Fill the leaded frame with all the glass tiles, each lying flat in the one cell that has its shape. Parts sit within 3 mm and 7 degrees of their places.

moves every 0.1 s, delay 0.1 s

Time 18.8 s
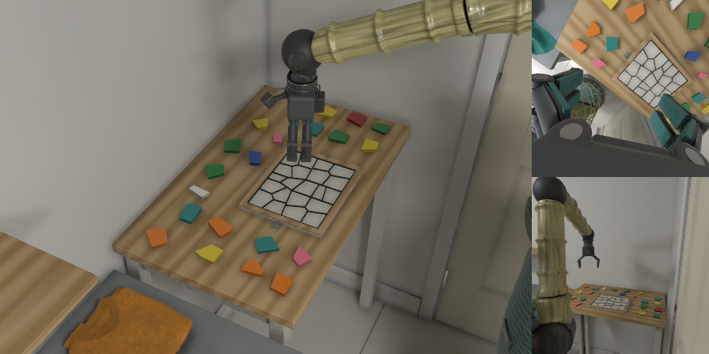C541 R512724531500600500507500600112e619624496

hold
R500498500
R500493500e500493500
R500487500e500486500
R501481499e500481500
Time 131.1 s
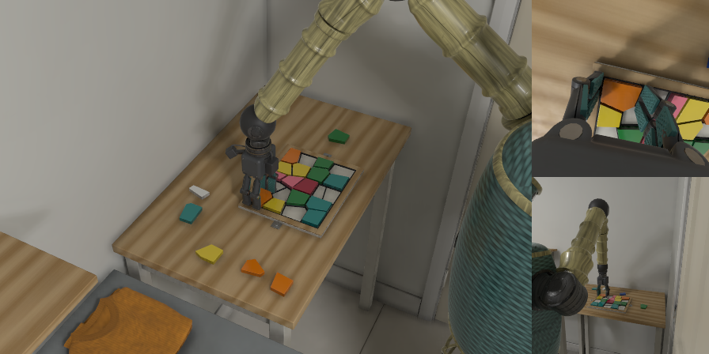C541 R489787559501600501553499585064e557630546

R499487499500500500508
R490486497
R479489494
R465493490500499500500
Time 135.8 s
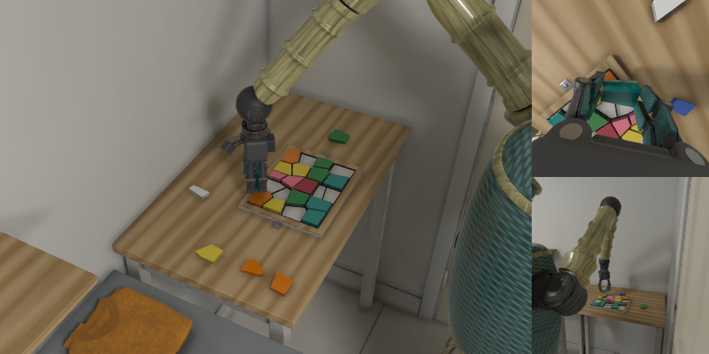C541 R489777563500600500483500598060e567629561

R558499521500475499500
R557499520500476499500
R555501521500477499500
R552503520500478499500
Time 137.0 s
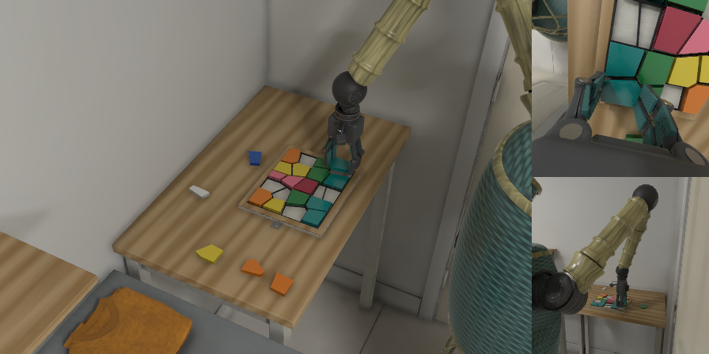C541 R545781584500600499415500553060e611623592

hold
R499499499500500499500
R500499499
hold
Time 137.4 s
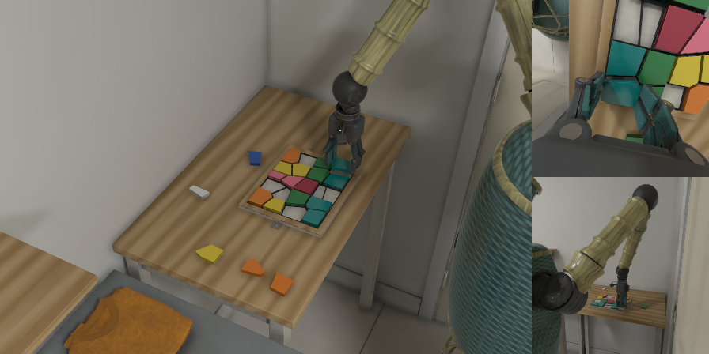C541 R545781584500600499415501553060e611623592

hold
hold
R500503500501499500500
R500506501
R499507500500499500500
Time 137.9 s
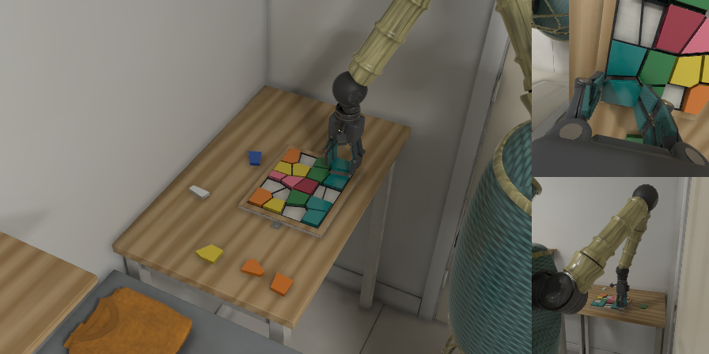C541 R545782584500600500415500553060e610623592

R500507500
R500505500
R500502500
hold
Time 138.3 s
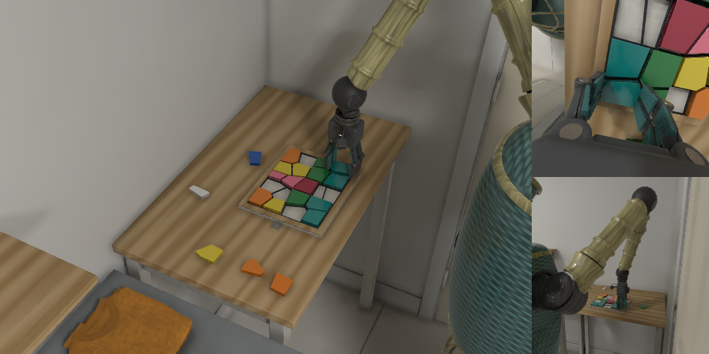C541 R545785584501600500415501552060e608624592

R500500499500500500506
hold
R500500500
hold
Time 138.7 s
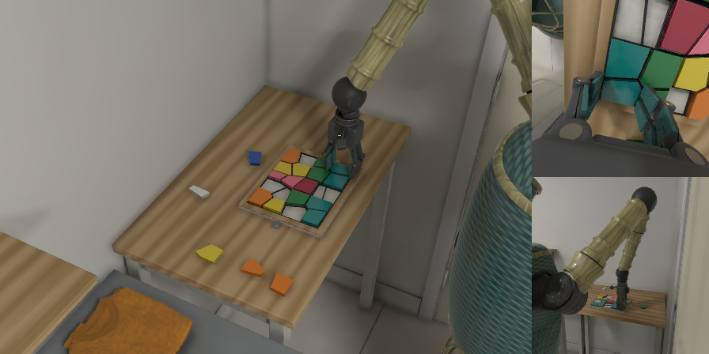C541 R545785584501600500415501552066e607624592

hold
hold
R500494499
R498489500500501500497
R490488502500506500500
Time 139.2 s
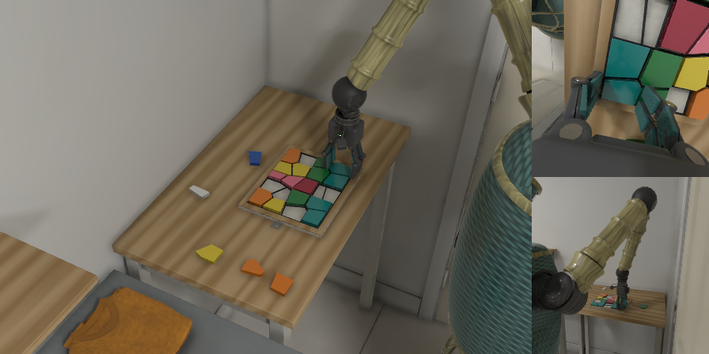C541 R545784584501600500415501552066e608624592

R479491505500511500500
R465493509500518500500
R454494513500524500500e474508494
R445497515500529500500e465512492
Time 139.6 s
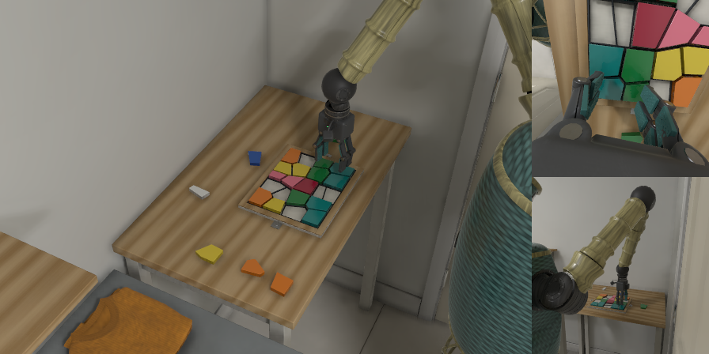C541 R536780587500600500425501566063e606624591

R441501516500532500500e458515489
R438504516501533500500e455518487
R438506516501533501500e454521486
R444507515501530501500
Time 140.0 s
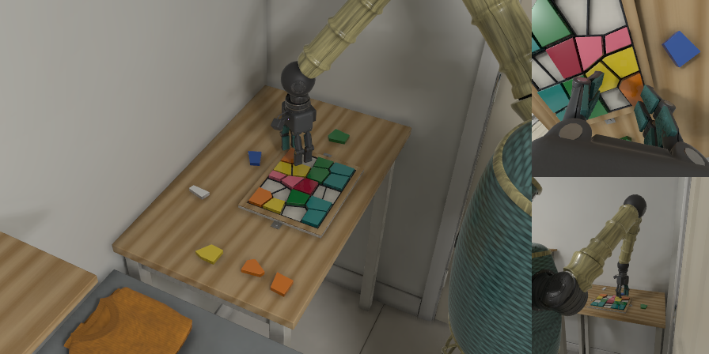C541 R510780594501600500463501593063e588631587

R451507514501526501500
R462506510500520501500
R474504507500514501500
R487501504501507501500
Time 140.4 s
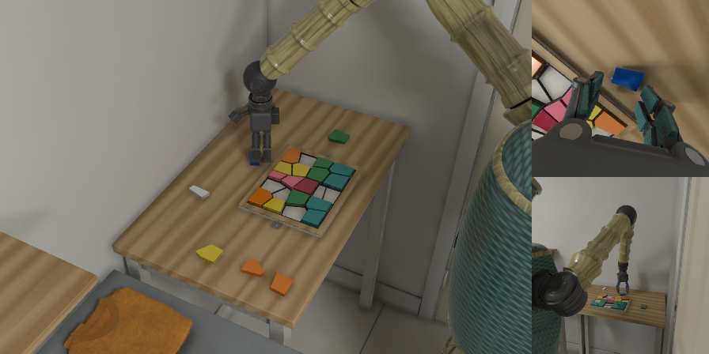C541 R489783599501600499503501600063e572640581

R497500501
hold
hold
hold
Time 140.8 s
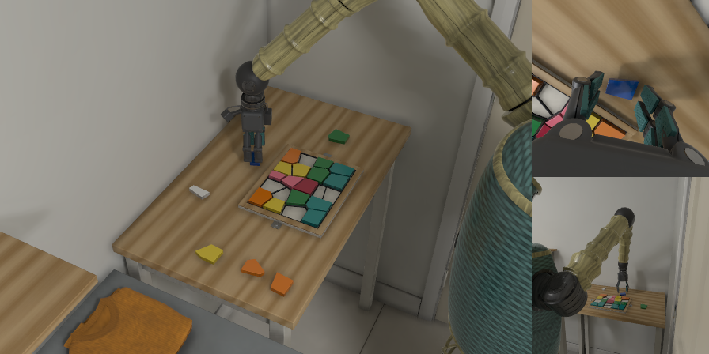C541 R485783600501600500509500600063e569642580

hold
R500504500
R500509500
R500510501
R500509501
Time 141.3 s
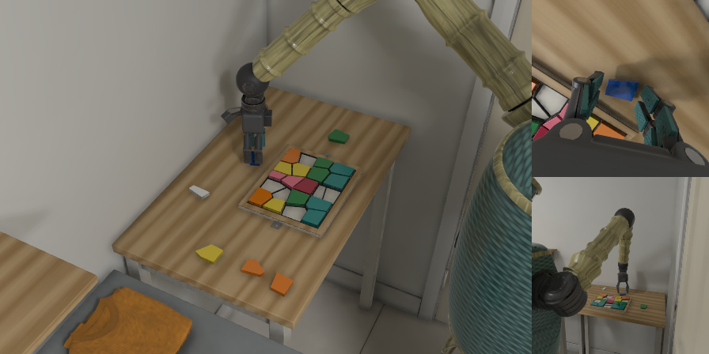C541 R485785601501600500509500600063e568643580

R501506500
hold
R500500499
R500500499500501500487
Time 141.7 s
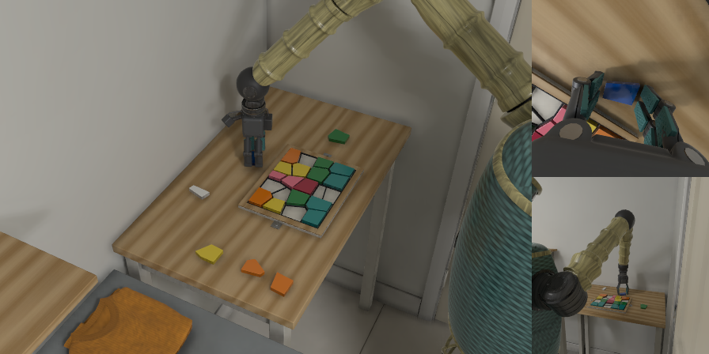C541 R485788601500600500509500600063e567644581

hold
hold
R500500500500500500497
hold
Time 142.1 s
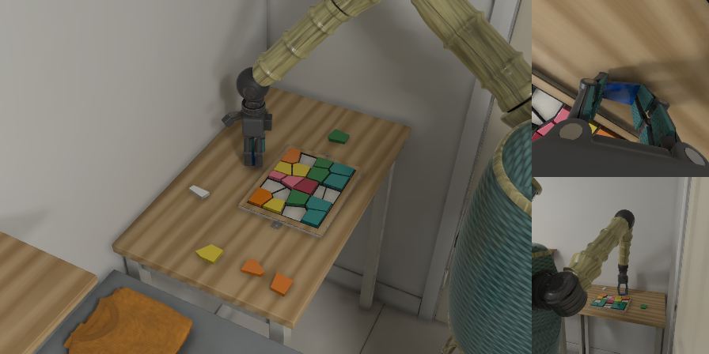C541 R485788601500600500510500600051e567644580

hold
R500500500500500500508
hold
hold
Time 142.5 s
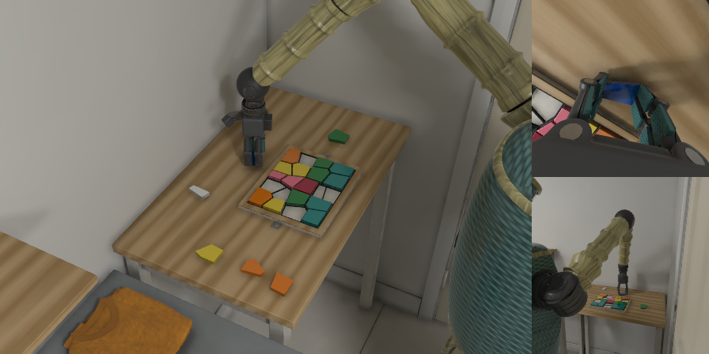C541 R485788601500600500510500600051e567644580

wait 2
R500491500
R501482499
R507480494500501500500
R514483488500503500500
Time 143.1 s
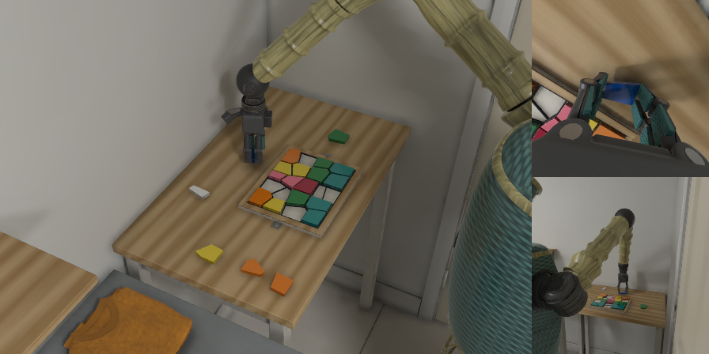C541 R486785601500600500510500600051e569642580

R523487481500505500500
R530490475500507500500
R536493470500508499500e514473483
R541495466500509499500
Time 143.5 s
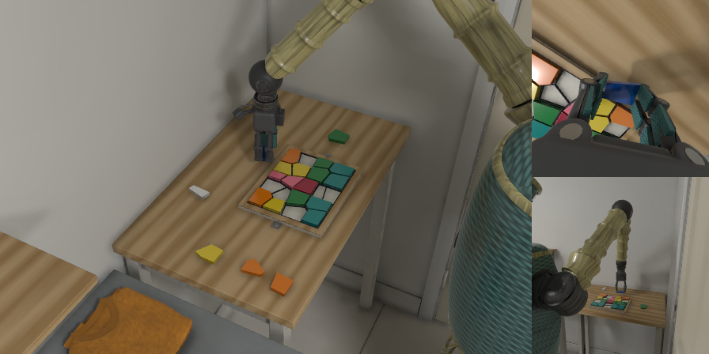C541 R495779593500600500517500599051e574631574

R543499464499510499500
R545501463499510499500
R544503464500510499500
R542505465500510499500
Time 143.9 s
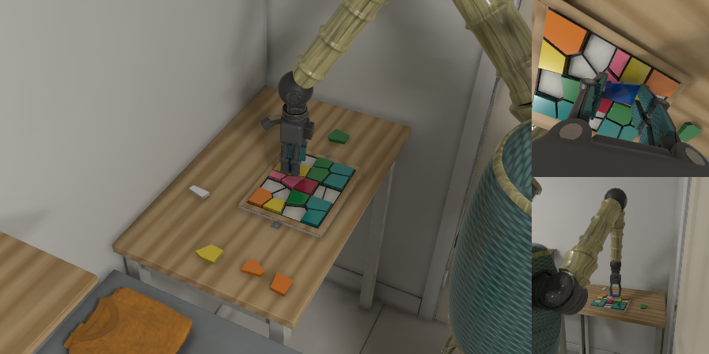C541 R514778578500600500531500595051e579620564

R538505468499509500500
R533505473499508500500
R525504480500506499500
R517503486500503499500
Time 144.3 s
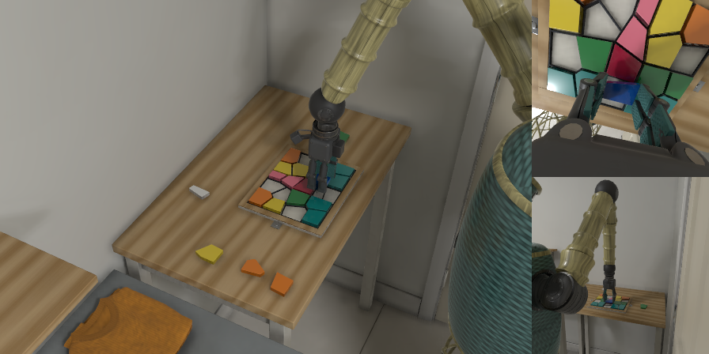C541 R531780564500600500544500590051e580613553

R508501492
R502500498500501500500
hold
hold
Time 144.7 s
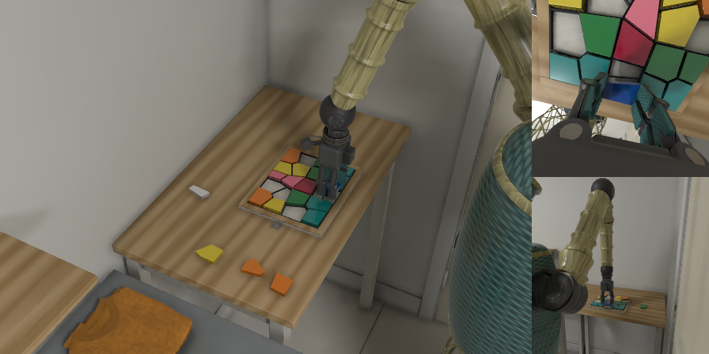C541 R536781560501600500547499588051e580612549

hold
R500503500
R501506500
R501507500
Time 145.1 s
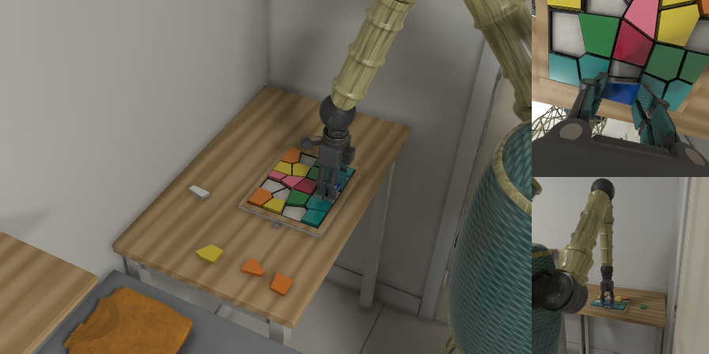C541 R536781560501600500548499588051e579612549

R500507500
R500505500
R500502500
hold
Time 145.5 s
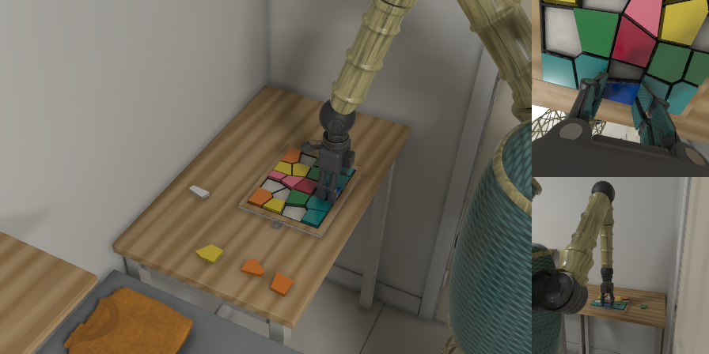C541 R536784560501600500548499588051e577614550

R500500500500500500510
R500500500500500500506
hold
hold
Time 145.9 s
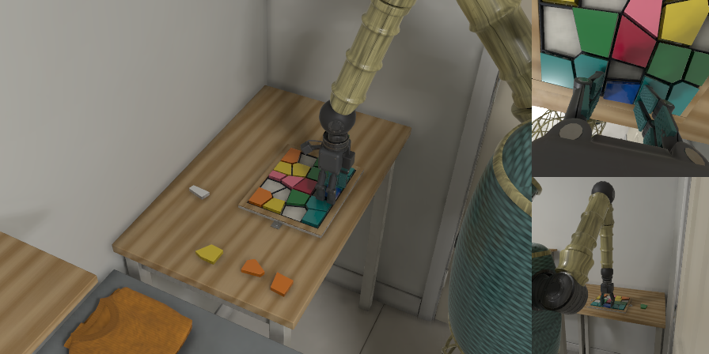C541 R536785560501600500548499588061e577614550

hold
hold
R500495500
R500490501500500500506
R502489508500501500500
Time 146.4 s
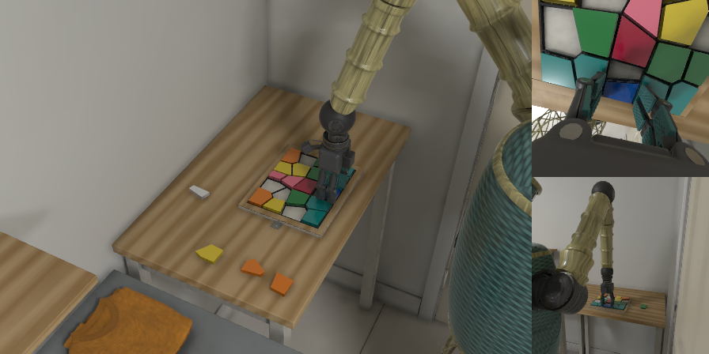C541 R536784561501600500548499588057e578614550

R503491517
R504493528499502500500
R506494538500504500500
R508496547500504500500
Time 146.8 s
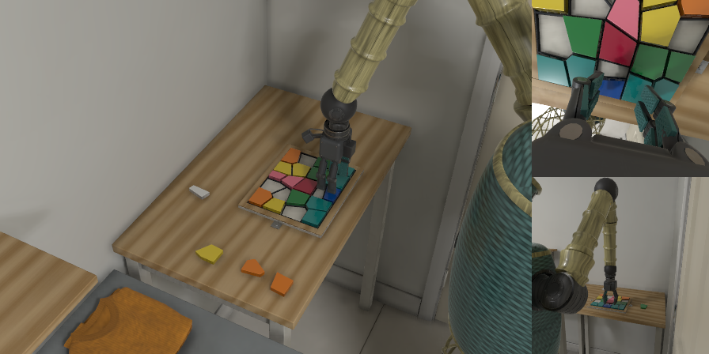C541 R537780566501600500549500587063e584612555

R508497551500504500500
R509500554500505500500e518509533
R509503557501505500500e517512533
R509506556501505500500
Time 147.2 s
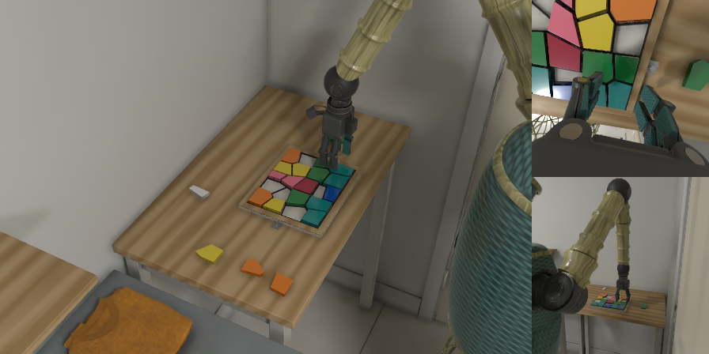C541 R540779590500600499555501583063e592614569

R509507553501505499500
R507507547501505500500
R506507541501504500500
R505505531501503500500
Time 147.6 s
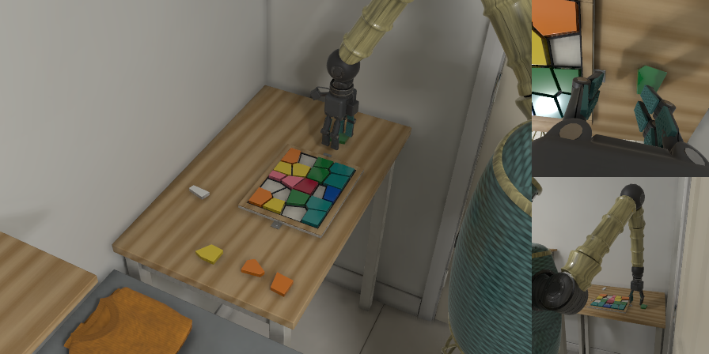C541 R544782614500600499562500579063e598621583

R503503522
R501502510
hold
R500499499
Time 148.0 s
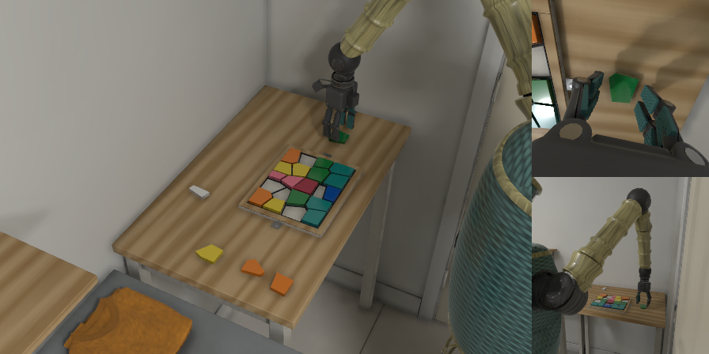C541 R546784624500600499564500577063e600624588

hold
hold
hold
R499504500
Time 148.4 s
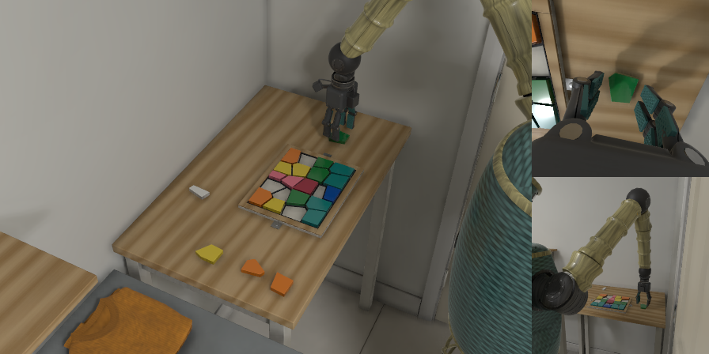C541 R546783624500600500564500577063e600624588

R499508500500501500500
R500510499
R500509499
R500505499
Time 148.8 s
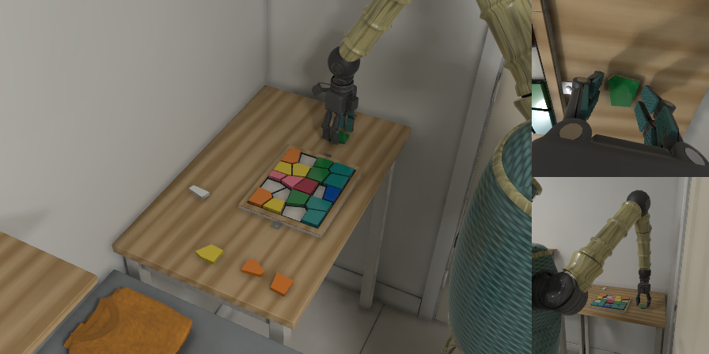C541 R546787624501600500564500577063e598626589

R500502500
hold
R500500500500500500486
hold
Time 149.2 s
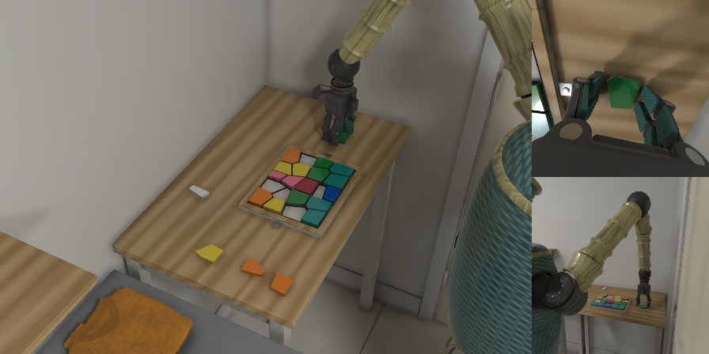C541 R546788624500600500564500577063e597627589

hold
hold
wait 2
R500490499
R500481498500499500500
